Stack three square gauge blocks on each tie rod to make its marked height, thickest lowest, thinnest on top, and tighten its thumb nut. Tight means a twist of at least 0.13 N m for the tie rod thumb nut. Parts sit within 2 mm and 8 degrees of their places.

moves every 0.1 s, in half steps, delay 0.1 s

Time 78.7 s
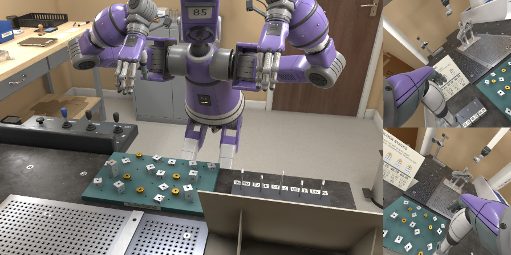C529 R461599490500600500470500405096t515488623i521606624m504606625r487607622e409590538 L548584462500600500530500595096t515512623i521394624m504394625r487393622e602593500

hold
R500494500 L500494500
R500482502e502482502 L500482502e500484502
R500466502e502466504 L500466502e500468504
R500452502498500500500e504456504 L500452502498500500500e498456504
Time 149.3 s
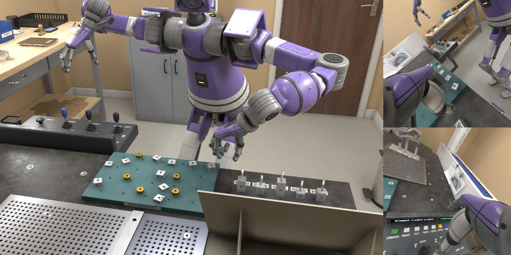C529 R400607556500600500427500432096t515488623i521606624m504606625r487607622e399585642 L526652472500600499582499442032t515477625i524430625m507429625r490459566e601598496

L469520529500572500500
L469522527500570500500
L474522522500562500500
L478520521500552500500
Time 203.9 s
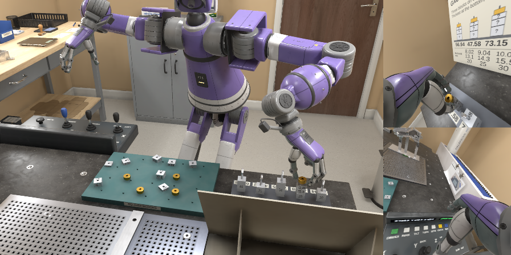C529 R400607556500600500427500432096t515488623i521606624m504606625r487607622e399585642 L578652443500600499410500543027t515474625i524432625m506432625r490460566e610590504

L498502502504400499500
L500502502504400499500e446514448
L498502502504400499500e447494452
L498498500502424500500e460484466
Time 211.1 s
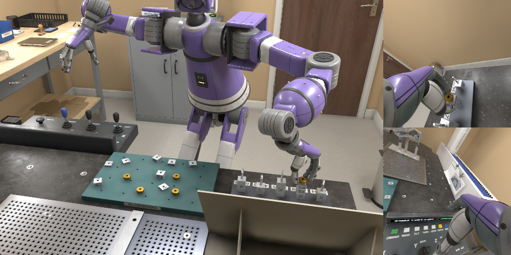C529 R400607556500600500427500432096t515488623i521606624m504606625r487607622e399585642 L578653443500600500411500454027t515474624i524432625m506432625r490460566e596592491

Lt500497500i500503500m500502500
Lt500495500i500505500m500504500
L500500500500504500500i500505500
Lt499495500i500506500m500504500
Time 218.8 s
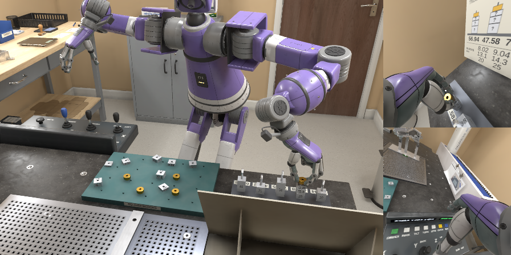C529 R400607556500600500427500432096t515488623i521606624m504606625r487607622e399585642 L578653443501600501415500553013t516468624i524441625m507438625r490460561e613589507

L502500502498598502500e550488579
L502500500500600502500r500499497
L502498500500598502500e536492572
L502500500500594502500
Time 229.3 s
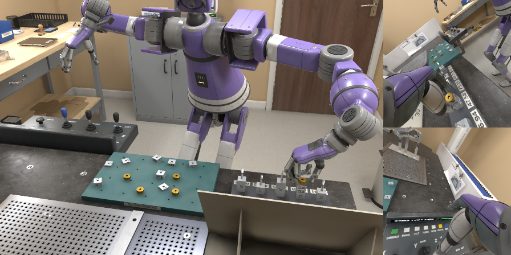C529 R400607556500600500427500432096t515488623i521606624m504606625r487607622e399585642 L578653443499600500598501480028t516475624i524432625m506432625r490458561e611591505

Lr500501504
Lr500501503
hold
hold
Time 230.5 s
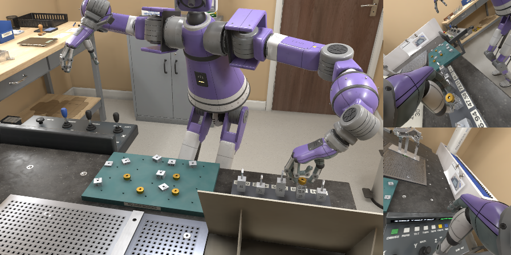C529 R400607556500600500427500432096t515488623i521606624m504606625r487607622e399584642 L578653443499600500598501480027t515474624i524432625m506432625r490460566e611590505

Le502496500
hold
hold
hold
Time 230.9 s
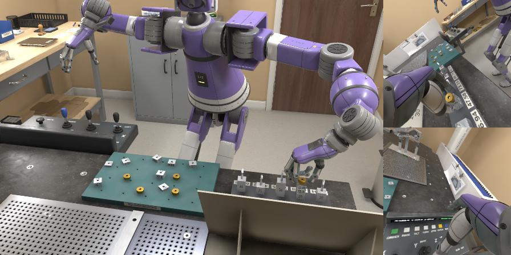C529 R400607556500600500427500432096t515488623i521606624m504606625r487607622e399585642 L578653443499600500598501480027t515474624i524432625m506432625r490460566e611589505

hold
L500500500500498500500
hold
L500500500500496500500
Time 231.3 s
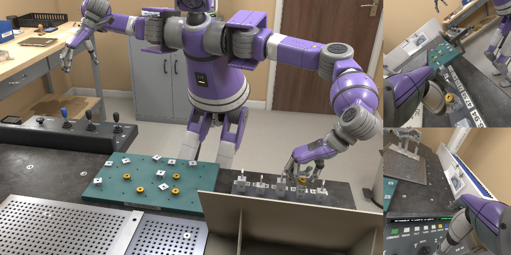C529 R400607556500600500427500432096t515488623i521606624m504606625r487607622e399585642 L578653443499600500598501481027t515474624i524432625m506432625r490460566e611589505

L500500500500486500500
L500500500500452500500
L502500500500414498500
L502498502500398500500
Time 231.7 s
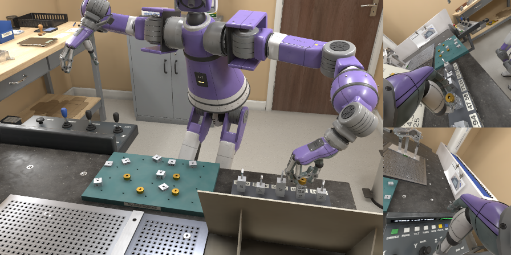C529 R400607556500600500427500432096t515488623i521606624m504606625r487607622e399585642 L578653443501600500599499516027t515474624i524432625m506432625r490460566e616587513

L500498502498398500500
L500500500498412500500
L498498500498428502500e511462530
L498498500498438502500
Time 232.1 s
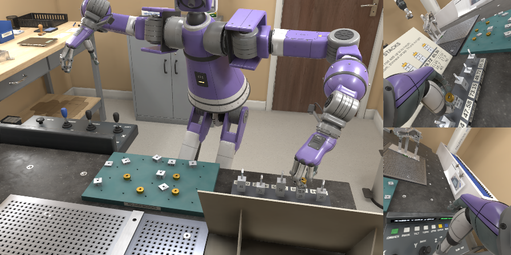C529 R400607556500600500427500432096t515488623i521606624m504606625r487607622e399585642 L578653443500600500568500574027t515474624i524432625m506432625r490460566e622581524

L498500500500440500500
L498498500500442500500
L500500500500440500500
L500500500498438500500e499510496
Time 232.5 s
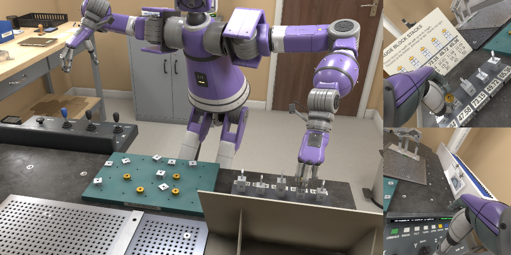C529 R400607556500600500427500432096t515488623i521606624m504606625r487607622e399585642 L578653443500600501528499596027t515474624i524432625m506432625r490460566e622577525

L500500498498426500500
L500498498498412500500
L500498498500404500500
L500500498500398498500
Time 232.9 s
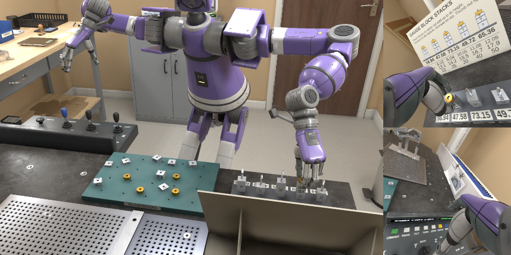C529 R400607556500600500427500432096t515488623i521606624m504606625r487607622e399585642 L578653443499600500466500594027t515474624i524432625m506432625r490460566e620582519

L500500498500396498500
L500502500502398498500
L500502502502430498500
hold
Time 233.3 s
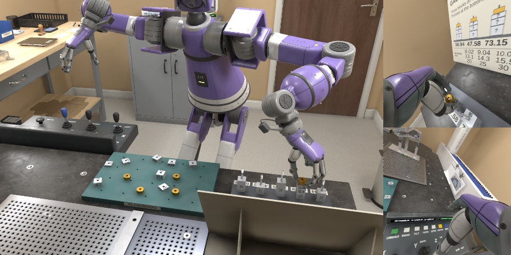C529 R400607556500600500427500432096t515488623i521606624m504606625r487607622e399585642 L578653443500600499415501552027t515474624i524432625m506432625r490460566e612590506

L500500502502494500500
hold
hold
hold
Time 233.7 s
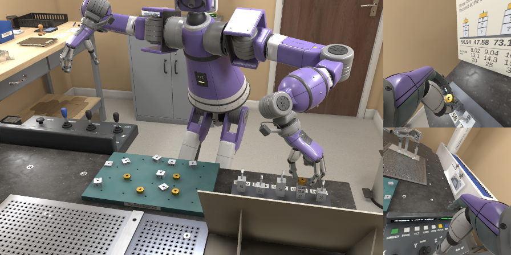C529 R400607556500600500427500432096t515488623i521606624m504606625r487607622e399585642 L578653443501600500413501550027t515474624i524432625m506432625r490460566e611591506

hold
Le502494498
hold
hold
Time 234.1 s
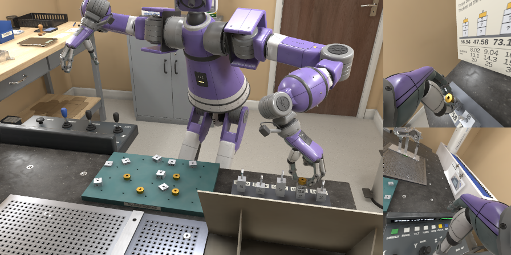C529 R400607556500600500427500432096t515488623i521606624m504606625r487607622e399584642 L578653443500600500413500550027t515474624i524432625m506432625r490460566e611590505

Le502496498
hold
hold
hold
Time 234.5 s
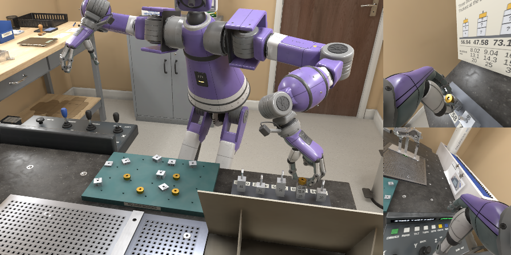C529 R400607556500600500427500432096t515488623i521606624m504606625r487607622e399584642 L578653443501600500413500550027t515474624i524432625m506432625r490460566e611589505

hold
L500500500500502500500t500498500i500502500m500503500
L500500500500504500500t500496500i500504500m500505500
L500500500500504500500
L500500500500504500500t500496500i500504500m500505500
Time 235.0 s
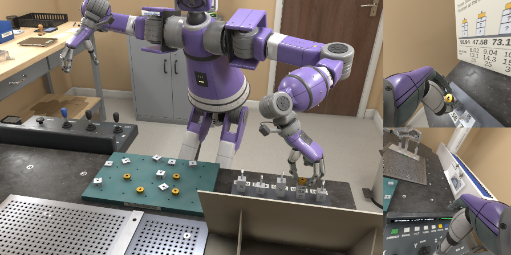C529 R400607556500600500427500432096t515488623i521606624m504606625r487607622e399584642 L578653443501600500414501552021t515472624i524435625m506436625r490460566e611589506

L500502500500506500500t500497500i500504500m500505500
L500502500500514500500t500501500i500504500m500505500
L500500500500546500500i500504500m500499500
L500500498500580502500i500504500m500499499
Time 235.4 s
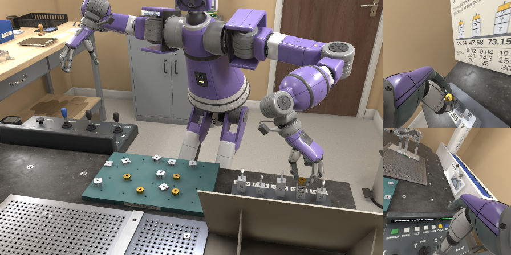C529 R400607556500600500427500432096t515488623i521606624m504606625r487607622e399584642 L578653443501600500425501566018t516472624i524439625m506439626r490460566e614588509

L500500500500596502500i500504500
L500500502500596500500t500489498i499504499m500507498r500500499
L500500502500594500500t502478493i498508496m499512496r500500497
L500500502500592502500t503469488i497514494m499516493e518482545
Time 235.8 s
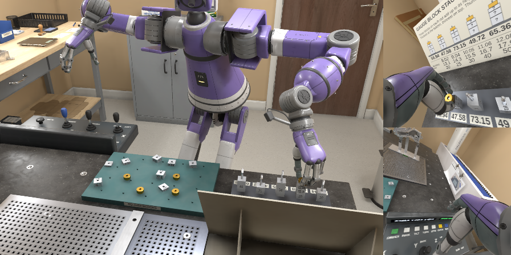C529 R400607556500600500427500432096t515488623i521606624m504606625r487607622e399584643 L578653443501600501487500599014t516470624i524441625m506440625r490460565e621582522

L500500500498582502500t502471488r500500497
L500498500498566502500i497516494r500500497e499474506
L500498500500558502500
L500498498500558502500m499515493r500500497
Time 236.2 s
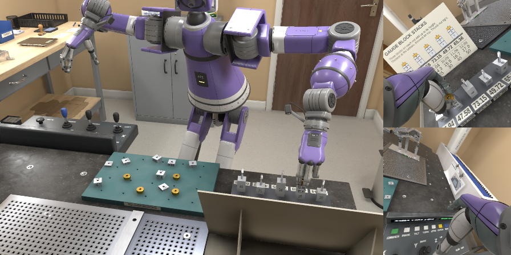C529 R400607556500600500427500432096t515488623i521606624m504606625r487607622e399584642 L578653443500600500541500591012t517468624i524440625m506441625r490460561e622578526

L502498498500558500500t500476490i497514494m499513494r500499497
L500498500498560500500t498481494i497511496m500510496
L500500500500566500500t497477491i497514495m500511495r500499497
L500500500500580500500t495474490i497515494m500513494r500499498
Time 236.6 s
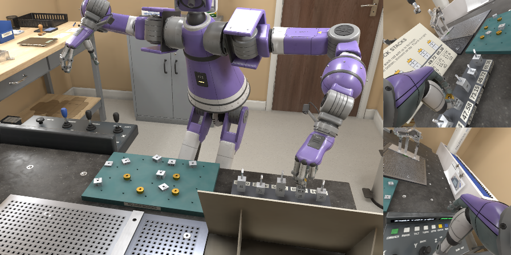C529 R400607556500600500427500432096t515488623i521606624m504606625r487607622e399584642 L578653443500600500576500565012t520468624i524440625m506442625r490459558e621581522

L500498500500580502500t495472488i497516493m500513493r500499498
L498498500500548502500t495474489m500512494r500499499
Lt493482493i498513495m500508496r500499499
Lt493480492i498514495
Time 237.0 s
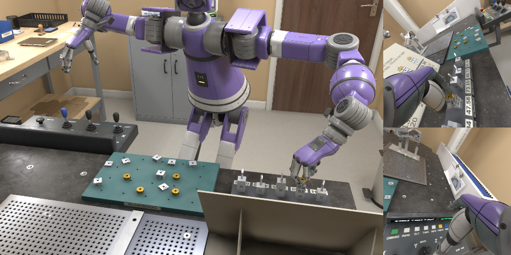C529 R400607556500600500427500432096t515488623i521606624m504606625r487607622e399584642 L578653443499600500595501532011t520468624i524440625m506443625r490457556e618585516

Lt493477491i497515495m500510495
Lt495473489i497516494m500511494
Lm500512494
Lt495473488
Lt494473489
L498498500500508500500
